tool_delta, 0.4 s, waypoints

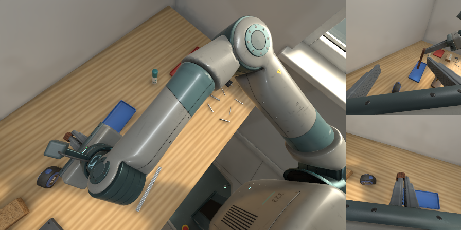R -204 474 78, -60 71 37, 52 0 85, 4. L -362 414 -137, 12 31 94, 96 -29 -3, 128. Camera 705, 14 94 30, 99 -14 0

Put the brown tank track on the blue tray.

R465499537500500500496 L500500500500500500500
